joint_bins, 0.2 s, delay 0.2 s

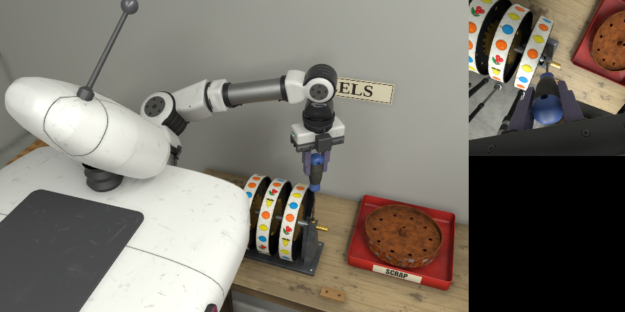R joints -27 116 70 103 60 102 -118, 608 -228 322, 1 0 -100, 56 -83 0, 31. Torso joints 655. Base. Camera -238 -374 1009, 74 30 -60, 34 -94 -6

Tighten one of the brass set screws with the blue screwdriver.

133 118 121 128 135 137 207 50 128 128 128 128
